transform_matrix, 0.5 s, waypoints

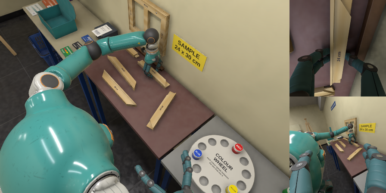R 233 -251 262, 33 94 -7, 93 -33 -14, 126, tips 0 -75 146, 12 74 147, -12 74 147. L 591 211 19, 3 -8 -100, 100 1 3, 33, tips 0 25 146, 12 -25 147, -12 -26 147. Base. Camera 65 -372 863, 37 46 -81, 79 -62 0
right matrix: 0.157 0.932 0.328 0.233 0.019 -0.334 0.942 -0.251 0.987 -0.142 -0.070 0.262; gripper: 0.126; thumb: 0.000 -0.075 0.146; index: 0.012 0.074 0.147; middle: -0.012 0.074 0.147
left matrix: -0.012 0.999 0.034 0.591 0.997 0.015 -0.079 0.211 -0.080 0.033 -0.996 0.019; gripper: 0.033; thumb: 0.000 0.025 0.146; index: 0.012 -0.025 0.147; middle: -0.012 -0.026 0.147
base: 0.000 0.000 0.000

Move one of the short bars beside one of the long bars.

right matrix: 0.157 0.932 0.328 0.233 0.018 -0.335 0.942 -0.252 0.987 -0.142 -0.070 0.262
left matrix: -0.012 1.000 0.020 0.590 0.997 0.013 -0.080 0.211 -0.080 0.019 -0.997 0.017; gripper: 0.015; thumb: 0.000 -0.010 0.128; index: 0.012 0.002 0.136; middle: -0.012 0.002 0.137
